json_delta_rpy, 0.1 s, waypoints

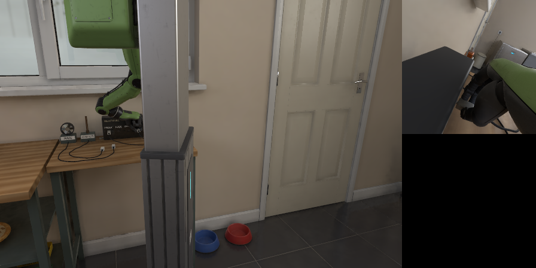R 170 -605 813, -20 -32 -93, -87 -38 32, 9, tips 14 36 124, 24 60 125, 7 59 125, -10 43 56. Base. Camera -245 736 1195, 6 -96 -28, -100 -6 1

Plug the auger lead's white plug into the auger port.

{"arm": {"position": {"x": 7.7, "y": -8.8, "z": -1.2}, "rotation": {"roll": -0.2, "pitch": -0.3, "yaw": 0.6}, "grip": 0.00, "thumb": {"thumb_x": 4.3, "thumb_y": 28.3, "thumb_z": -12.7}, "index": {"index_x": -2.4, "index_y": -15.1, "index_z": -6.1}, "middle": {"middle_x": -1.3, "middle_y": -15.1, "middle_z": -7.0}, "ring": {"ring_x": 0.0, "ring_y": -0.4, "ring_z": 0.1}}, "base": {"forward": 0.2, "left": 0.0, "turn_left": 0.0}}
